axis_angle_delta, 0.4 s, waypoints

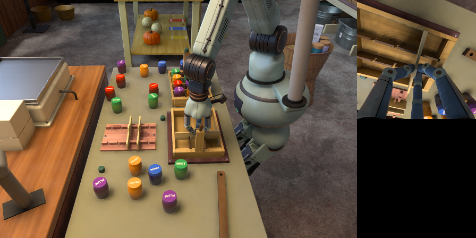R 283 337 76, -4 -3 -100, 21 98 -4, 0, tips 0 -11 146, 8 2 147, -2 5 144. Base. Camera 388 1062 715, -4 -78 -63, -100 4 1

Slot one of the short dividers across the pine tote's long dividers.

position: 0.1 0.1 -2.9; rotation: 0.62 -0.57 0.54 0.1; gripper: 2.3; thumb: -0.2 2.5 -1.6; index: -2.1 -2.0 -1.9; middle: 2.2 -1.6 -2.0
